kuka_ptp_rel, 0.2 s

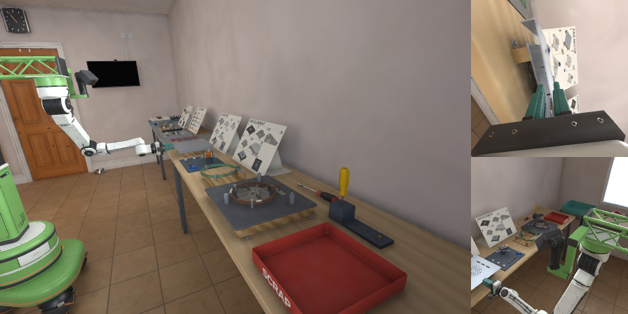R joints -81 32 84 92 23 -8 36, 953 147 64, 100 3 0, 0 0 100, 18. Torso joints 456. Base. Camera 769 -1653 479, 35 89 -29, 92 -38 -5

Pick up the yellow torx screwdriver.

PTP_REL {A1 -5.27, A2 3.94, A3 6.58, A4 7.83, A5 -4.29, A6 -6.05, A7 1.52}
